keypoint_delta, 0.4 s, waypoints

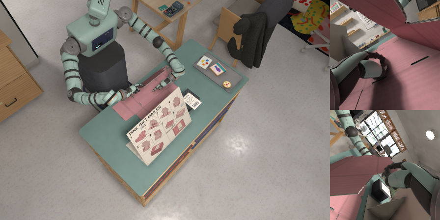R -105 1221 742, 44 88 21, 67 -47 58, 0, tips 28 66 79, 23 92 102, 4 34 54. L 26 1433 912, -46 88 -9, 53 35 77, 0, tips 28 -65 79, 24 -93 102, 4 -34 54. Base. Camera 2239, 5 89 46, 100 -5 0

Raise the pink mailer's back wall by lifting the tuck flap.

R425469572495501508495500508t500500500i500500500m500500500 L500506499500499503500500503t500500500i496510503m500501502 B500500500
